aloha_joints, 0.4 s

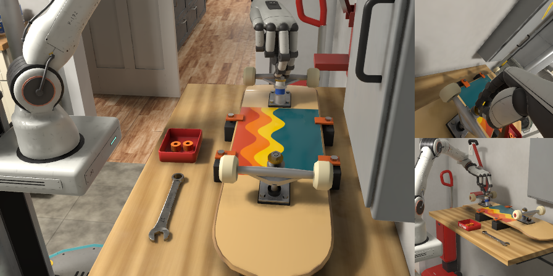R joints -36 33 75 -85 112 73, 644 196 145, 3 -26 -97, 37 -89 25, 0, tips 20 62 173, 33 73 176, 8 77 176, -14 61 79, -31 59 72. Torso joints 492. Base. Camera 647 -903 573, -16 85 -50, 99 16 -4
[-0.632, 0.580, 1.307, -1.481, 1.961, 1.277, 0.00, 0.020, 0.062, 0.173, 0.033, 0.073, 0.176, 0.008, 0.077, 0.176, -0.014, 0.061, 0.079, -0.031, 0.059, 0.072, 0.492, 0.000, 0.000, 0.000]

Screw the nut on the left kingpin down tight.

[-0.630, 0.542, 1.372, -1.451, 1.870, 1.263, 0.00, 0.022, 0.054, 0.174, 0.033, 0.081, 0.177, 0.009, 0.083, 0.176, -0.014, 0.058, 0.087, -0.029, 0.056, 0.079, 0.492, 0.000, 0.000, 0.000]
